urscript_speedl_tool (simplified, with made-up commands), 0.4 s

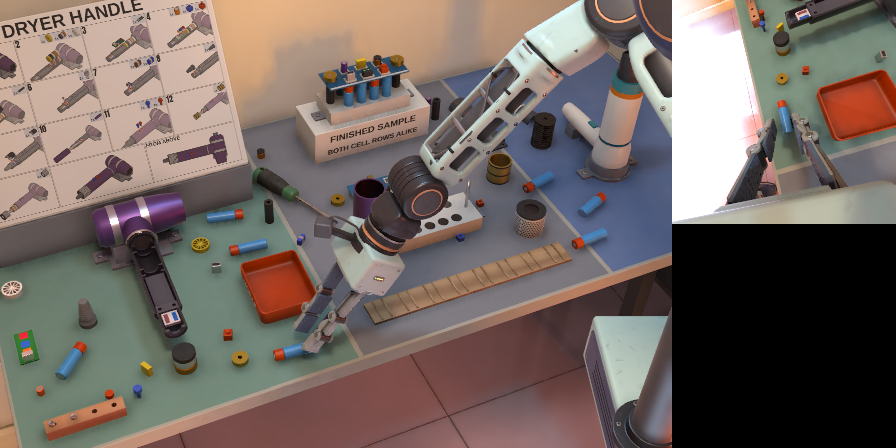R -36 1077 920, -52 83 -19, -33 0 94, 29. Base. Camera 1125, 0 68 73, 100 0 0

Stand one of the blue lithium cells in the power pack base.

speedl(in_tool([-0.012, 0.002, 0.019, -0.01, 0.01, -0.01]), a=5)
rq_move(202)
set_base([0.000, 0.000, 0.000])
